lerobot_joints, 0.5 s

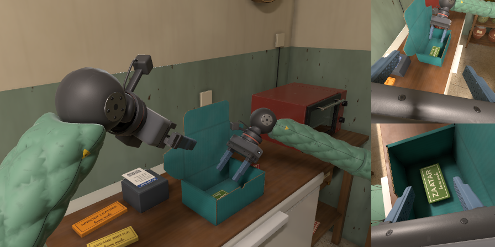R joints 24 54 -17 117 -90 78 -40, 692 -300 115, 20 67 -72, 97 -24 5, 68. L joints 60 42 -36 131 -91 69 -15, 612 37 391, 23 -83 -50, -95 -9 -29, 110. Torso joints 668. Base. Camera 230 390 594, 64 -69 -35, -74 -67 -3
{"right_j1.pos": 24.5, "right_j2.pos": 53.7, "right_j3.pos": -16.9, "right_j4.pos": 116.7, "right_j5.pos": -89.6, "right_j6.pos": 77.9, "right_j7.pos": -40.3, "right_grip.pos": 62, "left_j1.pos": 60.4, "left_j2.pos": 41.8, "left_j3.pos": -36.2, "left_j4.pos": 130.8, "left_j5.pos": -91.1, "left_j6.pos": 68.9, "left_j7.pos": -15.5, "left_grip.pos": 100, "t1.pos": 668.0, "forward.pos": 0.0, "left.pos": 0.0, "turn_left.pos": 0.0}

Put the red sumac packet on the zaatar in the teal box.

{"right_j1.pos": 8.3, "right_j2.pos": 63.5, "right_j3.pos": -0.6, "right_j4.pos": 120.0, "right_j5.pos": -94.3, "right_j6.pos": 66.5, "right_j7.pos": -22.8, "right_grip.pos": 97, "left_j1.pos": 60.3, "left_j2.pos": 41.9, "left_j3.pos": -36.2, "left_j4.pos": 130.6, "left_j5.pos": -91.0, "left_j6.pos": 68.9, "left_j7.pos": -15.7, "left_grip.pos": 100, "t1.pos": 667.9, "forward.pos": 0.0, "left.pos": 0.0, "turn_left.pos": 0.1}
